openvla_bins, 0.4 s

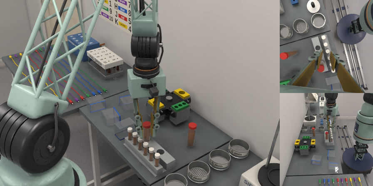R 26 139 1201, 2 87 49, -98 11 -15, 32. Camera 913, 1 -84 -54

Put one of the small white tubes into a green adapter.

126 140 131 127 131 129 46
